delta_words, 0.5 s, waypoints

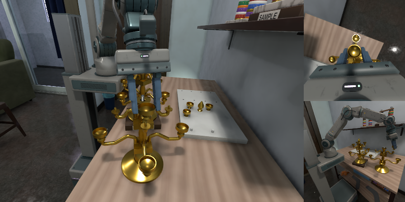R -7 160 289, 11 94 -31, -96 1 -29, 41. Base. Camera 439, 2 45 89, 100 -3 0

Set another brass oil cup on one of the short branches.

R left 2 down 9 away 1 tipaway 0 close 10
